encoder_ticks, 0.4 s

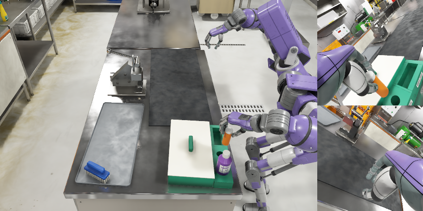R joints 150 77 -88 124 -97 76 -139, 485 -264 198, 10 2 -100, 98 15 10, 24, tips 15 27 124, 21 67 125, 4 67 125, -13 67 121. L joints 122 123 -67 116 128 -62 -33, 342 441 193, 27 -13 -95, -86 41 -30, 24, tips 15 -27 124, 21 -66 125, 4 -67 125, -12 -61 122. Torso joints 316. Base. Camera 421 1264 958, 20 -75 -63, -97 -26 0
3757,2919,1045,3457,949,2917,465,24,15,27,124,21,67,125,4,67,125,-13,67,121,3437,3445,1291,3364,3509,1341,1677,24,15,-27,124,21,-66,125,4,-67,125,-12,-61,122,316,0,0,2048

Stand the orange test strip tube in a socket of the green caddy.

3757,2919,1045,3456,949,2917,465,25,15,27,124,21,67,125,4,66,125,-13,67,121,3385,3483,1253,3455,3406,1477,1791,10,16,-42,120,21,-58,123,4,-62,124,-13,-62,122,316,0,0,2048
